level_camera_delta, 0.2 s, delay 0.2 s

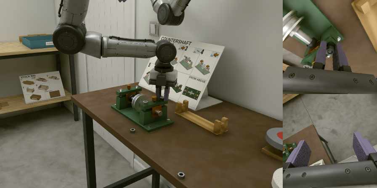R -109 -17 1451, -73 64 -21, -27 1 96, 94. L 86 336 893, 0 100 0, 96 0 -30, 18. Base. Camera 437, 1 34 94, 100 -2 0

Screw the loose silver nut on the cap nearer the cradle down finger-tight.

R500500500 L499500500500501500515 B500500500
